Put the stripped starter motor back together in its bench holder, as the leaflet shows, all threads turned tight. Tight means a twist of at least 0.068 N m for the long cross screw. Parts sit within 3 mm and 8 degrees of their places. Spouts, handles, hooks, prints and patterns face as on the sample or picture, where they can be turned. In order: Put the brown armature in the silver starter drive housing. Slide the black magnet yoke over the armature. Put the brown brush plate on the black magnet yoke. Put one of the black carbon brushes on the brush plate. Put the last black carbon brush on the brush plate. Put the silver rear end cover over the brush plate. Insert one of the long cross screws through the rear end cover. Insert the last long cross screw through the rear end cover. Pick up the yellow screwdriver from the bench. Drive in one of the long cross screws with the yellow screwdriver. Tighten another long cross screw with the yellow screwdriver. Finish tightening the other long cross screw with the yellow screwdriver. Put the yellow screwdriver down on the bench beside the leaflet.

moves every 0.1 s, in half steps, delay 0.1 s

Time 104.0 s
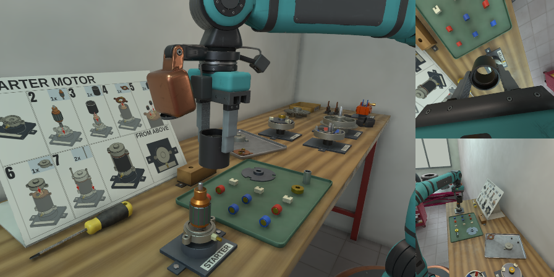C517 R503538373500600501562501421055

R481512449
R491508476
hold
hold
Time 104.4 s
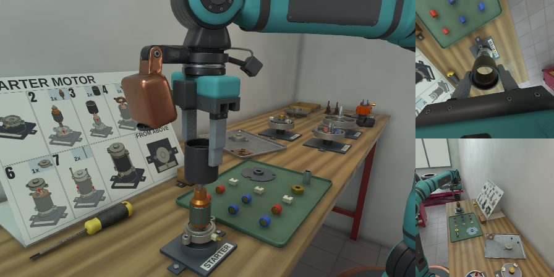C517 R499539362500600500562500421055

R501498498
hold
hold
hold
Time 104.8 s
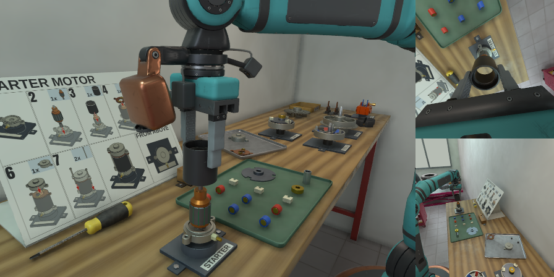C517 R498539362500600500562500421055

R503496503
R505496504
hold
hold
hold
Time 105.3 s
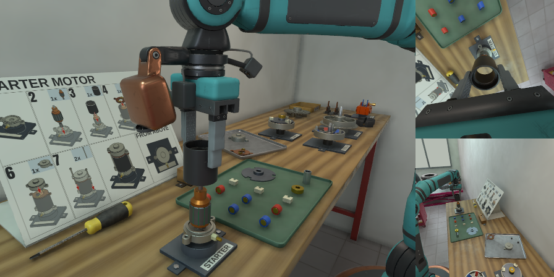C517 R499539362500600500562500421055

hold
R503510503
R503526503
R503548503
R503560503
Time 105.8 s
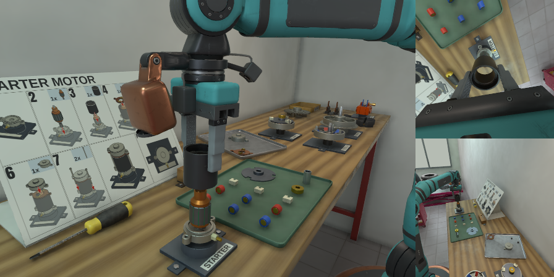C517 R499542362500600500562500421055

R503558503
R503548503
R503538500
R503536500
